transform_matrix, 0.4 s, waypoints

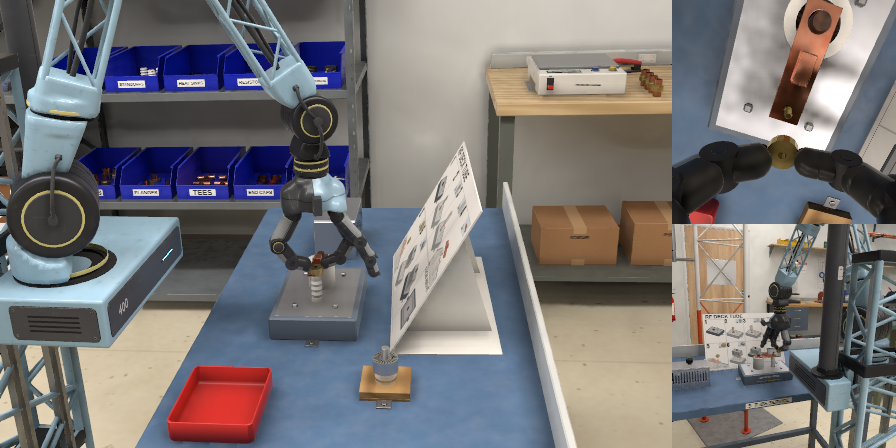R 437 190 928, 0 0 -100, 96 29 0, 16, tips 0 -21 159, 30 106 171, 0 18 160, -30 99 174. Camera 684 -1120 1520, -15 92 -36, 99 14 -4
matrix: -0.295 0.955 -0.004 0.437 0.956 0.295 0.000 0.190 0.002 -0.004 -1.000 0.928; gripper: 0.016; thumb: 0.000 -0.021 0.159; index: 0.030 0.106 0.171; middle: 0.000 0.018 0.160; ring: -0.030 0.099 0.174

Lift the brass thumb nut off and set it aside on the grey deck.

matrix: -0.056 0.998 0.002 0.439 0.998 0.056 -0.003 0.174 -0.003 0.002 -1.000 0.877; gripper: 0.001; thumb: 0.000 -0.003 0.147; index: 0.030 0.108 0.169; middle: 0.000 -0.008 0.144; ring: -0.030 0.096 0.175
